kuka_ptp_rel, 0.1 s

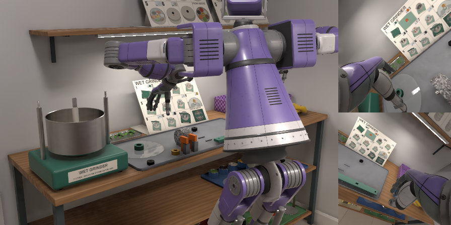R joints 98 106 -81 121 86 -50 9, 378 -423 292, 0 0 -100, 99 15 0, 16, tips 15 31 124, 23 62 126, 7 62 125, -10 40 66. L joints 104 47 -106 125 39 -89 100, 446 169 185, -4 12 -99, -96 -28 0, 96, tips 15 9 124, 21 -101 126, 4 -103 126, -12 -103 122. Torso joints 480. Base. Camera -1098 742 610, 90 -36 -26, -37 -93 0

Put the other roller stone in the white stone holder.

R: PTP_REL {A1 0.04, A2 0.04, A3 0.05, A4 0.03, A5 0.03, A6 -0.04, A7 -0.01}
L: PTP_REL {A1 -1.47, A2 -4.35, A3 0.19, A4 -2.52, A5 -0.28, A6 -1.15, A7 1.76}
L: GRIP(96.0)
